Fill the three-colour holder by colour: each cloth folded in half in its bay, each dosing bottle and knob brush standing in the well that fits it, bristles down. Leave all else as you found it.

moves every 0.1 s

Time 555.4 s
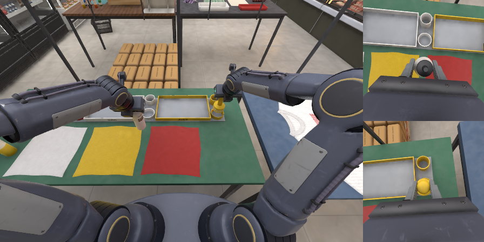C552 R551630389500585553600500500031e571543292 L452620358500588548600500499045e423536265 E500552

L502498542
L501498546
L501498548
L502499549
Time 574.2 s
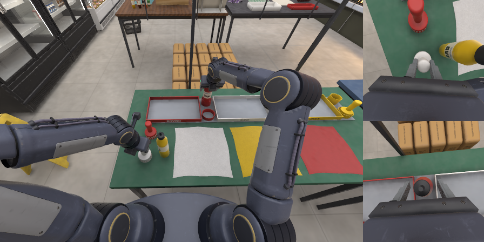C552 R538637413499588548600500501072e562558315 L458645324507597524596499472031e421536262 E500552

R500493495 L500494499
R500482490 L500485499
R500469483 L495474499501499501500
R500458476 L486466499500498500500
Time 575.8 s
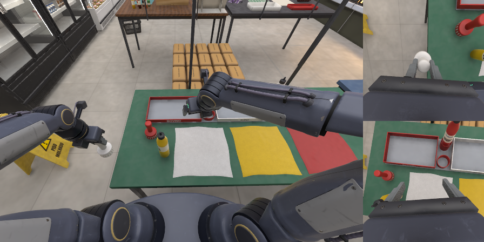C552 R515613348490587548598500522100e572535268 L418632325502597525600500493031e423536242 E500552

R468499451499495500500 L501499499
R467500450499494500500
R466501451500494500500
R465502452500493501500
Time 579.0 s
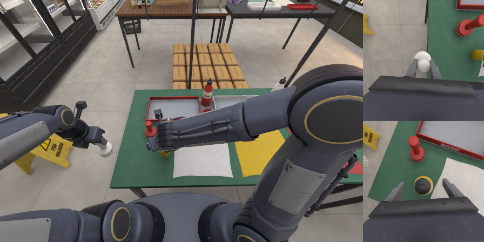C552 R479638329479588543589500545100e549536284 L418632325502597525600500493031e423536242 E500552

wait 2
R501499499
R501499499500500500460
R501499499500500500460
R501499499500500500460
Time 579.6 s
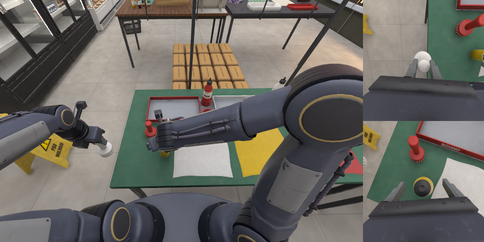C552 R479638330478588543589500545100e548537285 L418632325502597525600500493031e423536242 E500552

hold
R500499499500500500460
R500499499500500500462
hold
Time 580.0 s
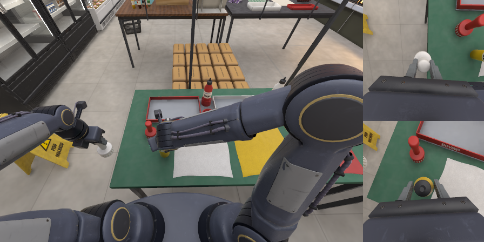C552 R479638330479588543589500545048e548537285 L418632325502597525600500493031e423536242 E500552

R501500499
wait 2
R501498499500500500497 L501497500
R501488499500500500497 L504489502
R502476499500500500497 L507478505500501500500
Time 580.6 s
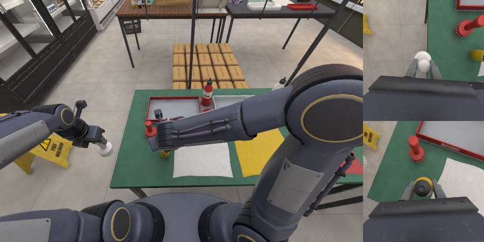C552 R479637330479588543589500545045e550536284 L419630325502597525600500494031e423536241 E500552

R507463499500500501497 L515469511
R515456500 L524467518500501500500
R531465500501501500500 L533471526500501500500
R546481499 L537478531500502500500
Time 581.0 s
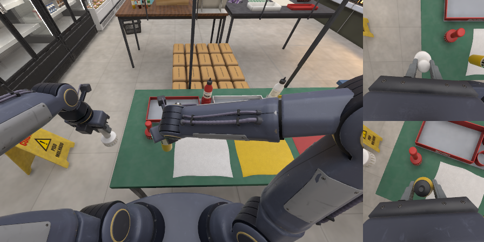C552 R485622330478588543589500545045e562535276 L427618333502597525600500492031e422536244 E500552

R555493499500501500500 L540485534
R556497500500501500500 L540490534
R554499500500502500500 L540494533501501500500
R555499499 L541496534
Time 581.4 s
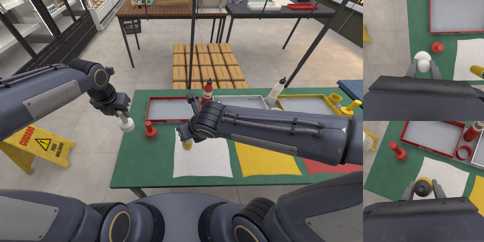C552 R508620330479588543590500543045e576535261 L444613347502597524600500490031e421536260 E500552

R554499499 L540498534500501500500
R555499499500501500500 L540499534
R555500499 L540500534501501499500
R554499499500501499500 L540501533501502500500
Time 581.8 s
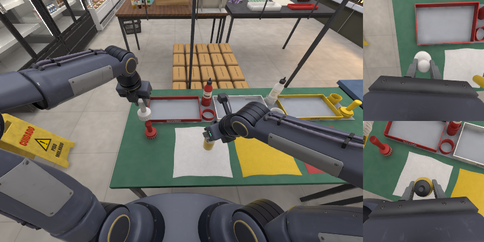C552 R531620330479588543591501542045e582538244 L461613362503597524599500489031e425538279 E500552

R553499499500502499500 L540503534
R550499500 L540506534
R540499499 L538511533501501499500
R529499499 L537516531
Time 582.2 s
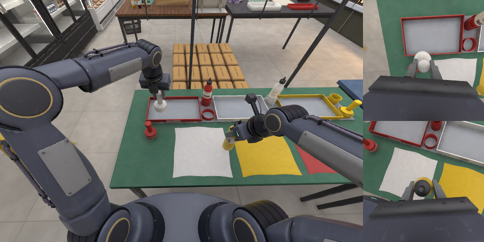C552 R551621330480588544592501540045e583540234 L477616376503597524599500487031e435544297 E500552

R514499499 L532524527501501500500
R504499499 L525529522501502500500
R500498499 L515528514
L508522507
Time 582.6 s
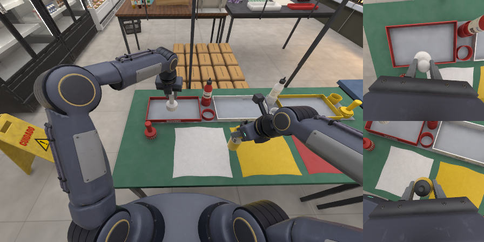C552 R555621329480588544592501540045e583540232 L488627386503597524599500485031e444551308 E500552

L502511502
L500504500
hold
R499499499
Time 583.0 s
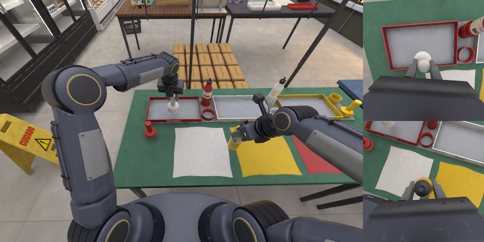C552 R555621330481588544592500540045e583540233 L489631387504597525599500485031e444552310 E500552

hold
hold
R498499499 L499498499
L498498499
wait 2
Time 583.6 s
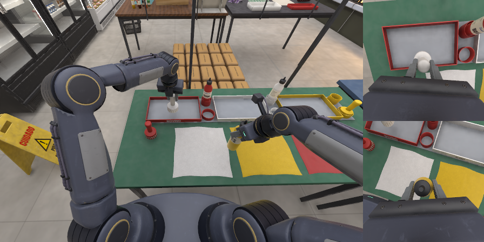C552 R555621330481588544592500540045e583540233 L489630387504597525599500485031e444552310 E500552

hold
B500499500
B500494500
B500486500
B500478500
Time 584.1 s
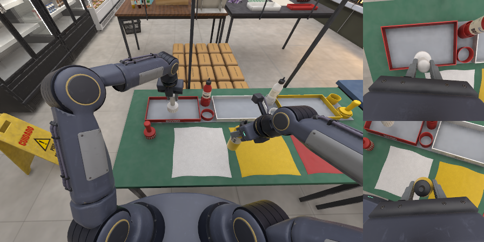C552 R555620330481588544592500540045e583540233 L489630387504597525599500485031e445552310 E500552

B500471501
B500464501
B500457501
B500451500
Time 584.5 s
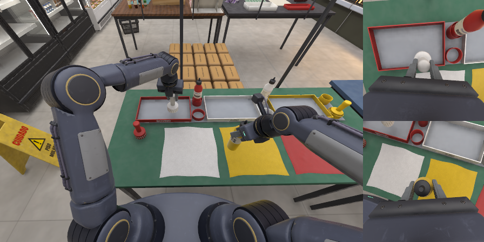C552 R555621330481588544592500540045e583540233 L489630387504597525599500485031e445552310 E500552

B500446500
B501441501
B501436501
B500432501
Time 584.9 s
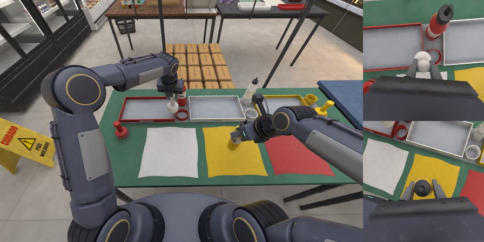C552 R555621330481588544592500540045e583540233 L489630387504597525599500485031e444552310 E500552

B500430501
B500427501
B500426501
B500425501
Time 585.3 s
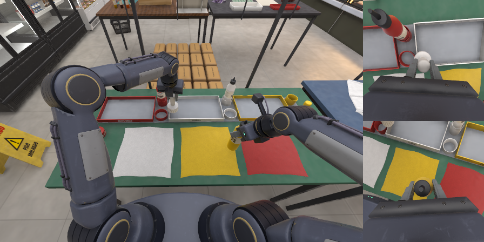C552 R555621330481588544592500540045e583540233 L489630387504597525599500485031e444552310 E500552

B501426501
B501425501
B500427501
B500430500
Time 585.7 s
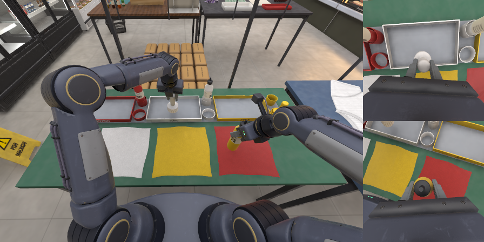C552 R554621330480588544592501540045e582540233 L489630387504597525599500485031e444552310 E500552

B500433500
B500437501
B500441501
B500446501
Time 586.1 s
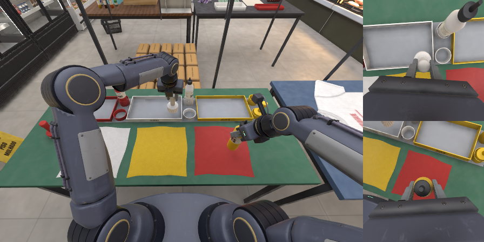C552 R555621330480588544592500540045e583540233 L489630387504597525599500485031e444552310 E500552

B501452500
B501459501
B500465501
B500473500
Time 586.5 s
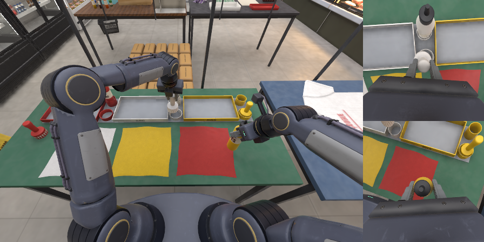C552 R554621330480588544592501540045e582540233 L489630387503597525599500485031e444552310 E500552

R498498498 B500480500
B500487500
hold
hold
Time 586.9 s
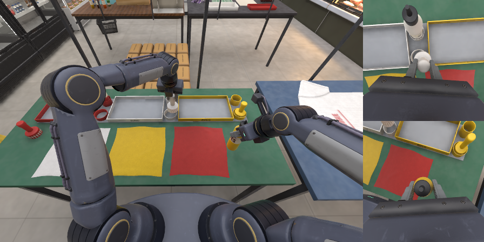C552 R554621330480588544592500540045e582540233 L488630387504597525599500485031e444552310 E500552

hold
hold
hold
hold
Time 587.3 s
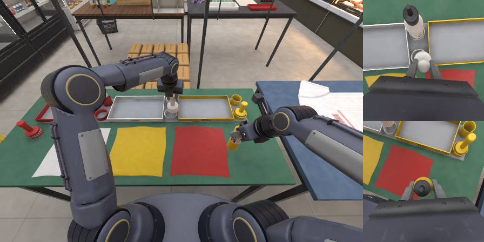C552 R555621330480588544592500540045e583540233 L489630387504597525599500485031e444552310 E500552

hold
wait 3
L494507499
L490515499
L489518499
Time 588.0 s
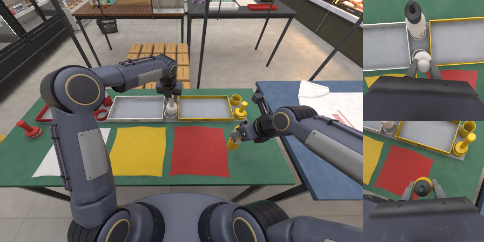C552 R555621330480588544592500540045e583540233 L487634387504597525599500485031e443552310 E500552

L493516499
L497515499
L499515499
L499515499
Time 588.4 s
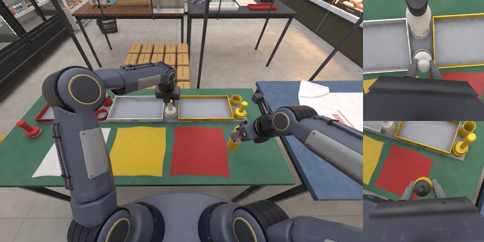C552 R555621330481588544592500540045e583540233 L485641387504597525599500485031e443554312 E500552

L499514499
L499508499
L500502499500500500500
hold
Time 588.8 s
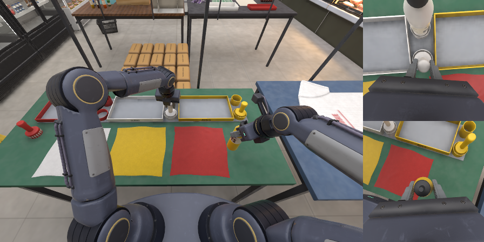C552 R555621330481588544592500540045e583540233 L485644387504597525599500485031e443555313 E500552

hold
L500500499500500500521
hold
hold
hold
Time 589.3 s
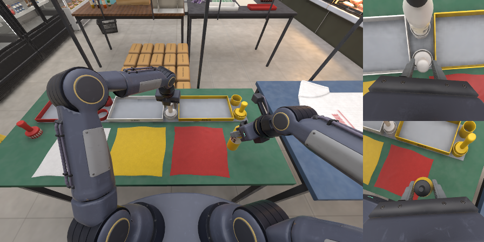C552 R555621330481588544592500540045e583540233 L485645387504597525599500485051e443555313 E500552

hold
hold
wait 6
R501487502500502500500 L500488496
R503476508500504500500 L499474493
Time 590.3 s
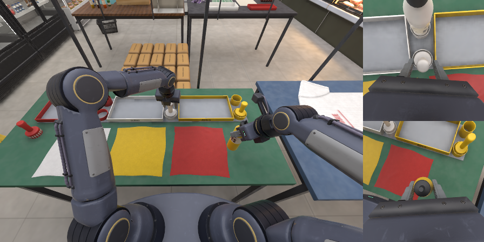C552 R555619330481588544592501539045e583540232 L485643386504597525599500486052e443554312 E500552

R507467519500507500500 L496459489
R510466530500509500500 L490454486500499500540
R513470542501510500500 L474462486501497500540
R515478548501509500500 L457479486502495501540
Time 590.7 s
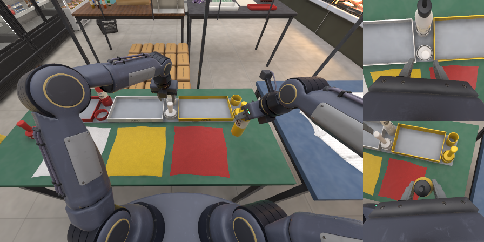C552 R559606342486588546596501528045e581538240 L481627382503597526599500487052e438547303 E500552

R516485552500508500500 L445492487502493501540
R517490552500508500500 L443499488502493501534
R518495552501508499500 L443502489503493501500
R518497551501507499500 L443503489503493501500
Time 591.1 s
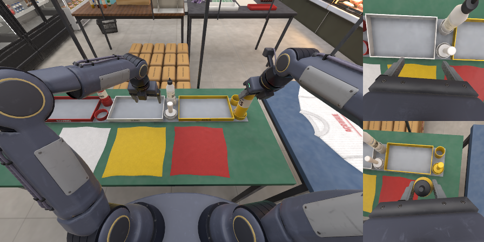C552 R566602364492588546599500517045e578536260 L458625377499596529600502497100e429543292 E500552

R518499552501507500500 L443502489503493500500
R518500553501508500500 L442502489503493500500
R517502552501508500500 L443502490502493501500
R518504553501508500500 L441502489502493501500
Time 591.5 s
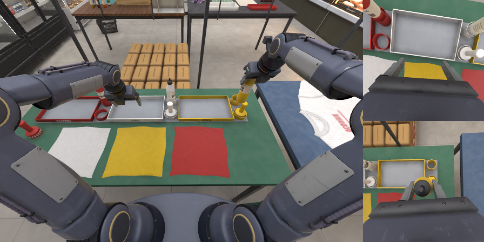C552 R574603386497588547600500506045e575539281 L434627373496594533600502507100e422541283 E500552

R517509552501508500500 L442502489503493501500
R517515549501509499500 L443502488503492501500
R515523542501509500500 L444502489503492501500
R513530535501510500500 L442502489503493501500
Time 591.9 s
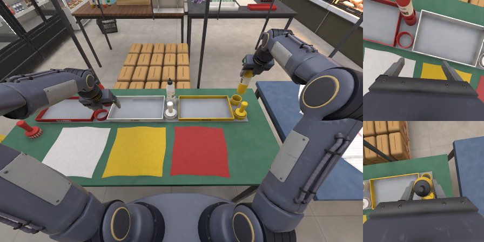C552 R581609407503588547600500494045e572549301 L410628368491593536598502518100e418540276 E500552

R509529523501508500500 L442502489503493501500
R505523512501505499500 L442501489503493501500
R503512503 L443501489503493501500
R500503499500501500500 L442502488503493501500
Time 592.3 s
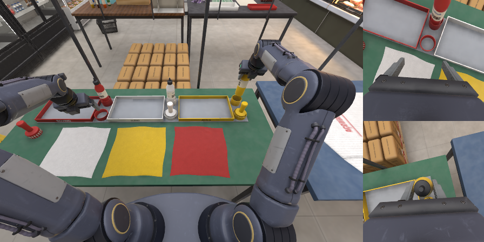C552 R583620414507588547599500486045e570554309 L386629364486591539596503528100e414541274 E500552

L443502488503493501500
L443502489503493501500
L444502490503493501500
L443502489503492501500
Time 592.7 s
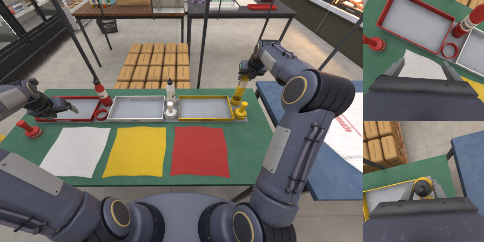C552 R583619414507588547599500486045e570554309 L361630360482589541593502537100e409544275 E500552

L444501489503492501500e480514504
L444501489503493501500e479516505
L443502488503493501500e478517506
L444502489503493501500
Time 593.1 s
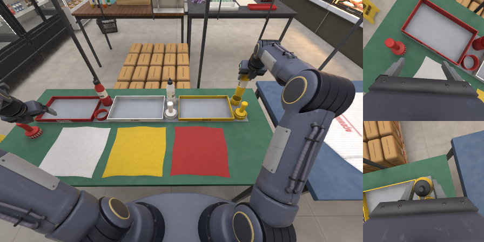C552 R583619414507588547599500486045e571554309 L338631356476588542588501547100e401550277 E500552

R501499499 L445502489503493501500
L449502489503493501500
L458501491502494501500
L471500493502496501500
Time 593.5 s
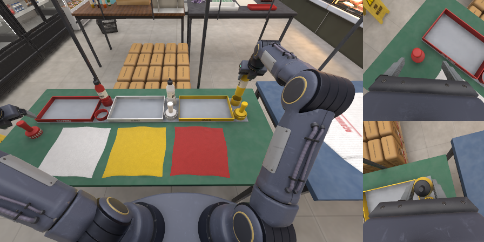C552 R583620414507588547599500486045e571554309 L316632352472586543583500555100e392559280 E500552

L486499496
hold
L501498500
hold
hold
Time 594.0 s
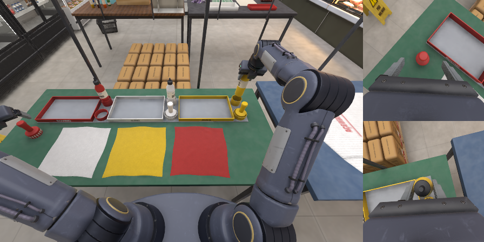C552 R583620414507588547599500486045e571554309 L312632351470585543582500557100e390561280 E500552

hold
R502499499
L502498499
R502499499
hold
R501498498
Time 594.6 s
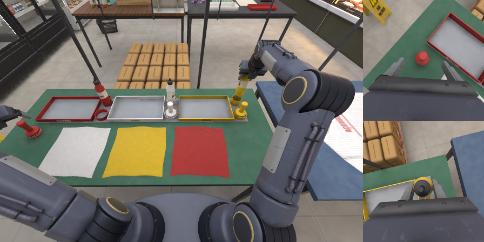C552 R584620414507588547599500486045e571555309 L313632351470585543582500557100e390561280 E500552

hold
hold
R501499499
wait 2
R500507499 L498507503
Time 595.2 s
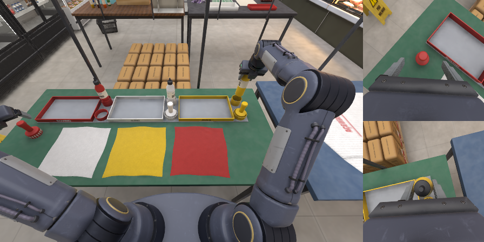C552 R584620414507588547599500486045e571555309 L313632351470585543582500557100e390561280 E500552

R499516500 L494516507
R499519500 L492523511
R500515499 L491524511
R501513498 L493520509
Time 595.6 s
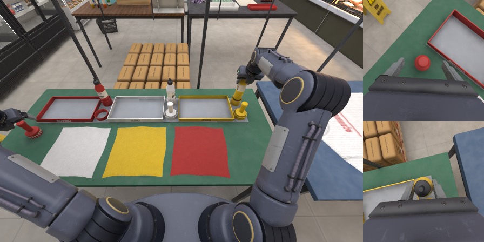C552 R583627414507588547599500486045e571556310 L309642356471585543583500557100e387568284 E500552

R501514498 L495514507
R501516499 L498507504
R501517499
R501517498
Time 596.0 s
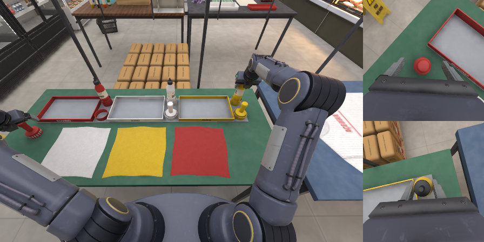C552 R583634414507588547599500486045e571557312 L308645358471585543582500557100e385572286 E500552

R501514499
R501508499
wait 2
R500500499500500500527 L501498499500500500460
L501498499500500500460
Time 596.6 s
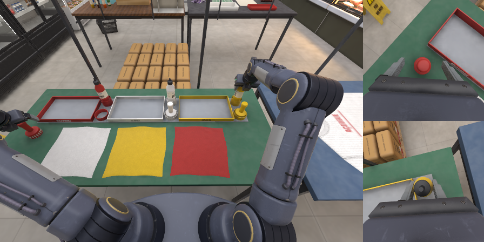C552 R584638414507588548599500486045e572558313 L308645358471585543582500557100e385572287 E500552

L501499499500500500460
L501499499
L501499499500500500460
L501498499500500500460
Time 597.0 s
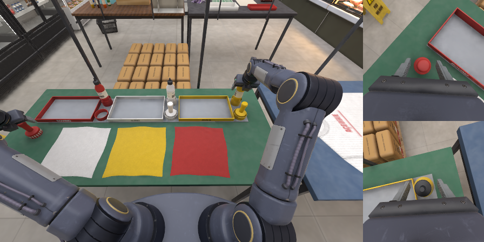C552 R583638414507588547599500486072e571559313 L308645358471585543582500557060e385572287 E500552

L501498499500500500460
L501498499500500500466
hold
L500499499
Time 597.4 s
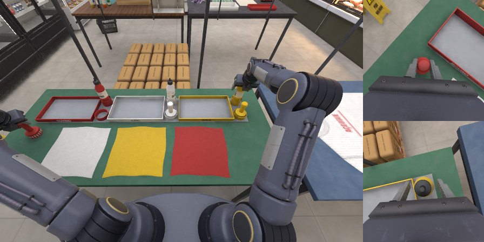C552 R583638414507588547599500486072e571559313 L308645358471585543582500557031e385572287 E500552

hold
hold
R501495496 L501492499500500501494
R500486491 L501481499
R499475486 L509469502
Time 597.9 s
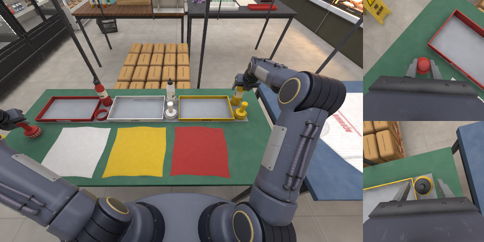C552 R583635412507588547599500486072e572557311 L308642357470585543583500556031e386571286 E500552

R499465481 L521464507500502500500
R499460476 L536469513500504500500
R498459472499500500500 L547483517500505500500
R498463466497500500500 L554494520500506500500
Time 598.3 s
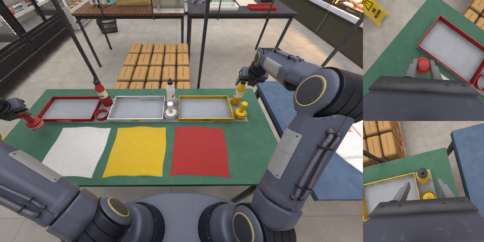C552 R582620403507588547599500486072e571548300 L321631363472585544585500553031e393561285 E500552

R499470459495500501500 L555497520500506500500
R500480453494500501500 L554498519500506500500
R500486450492500501500 L554498520500506499500
R500489450491500502500 L554498520500506499500
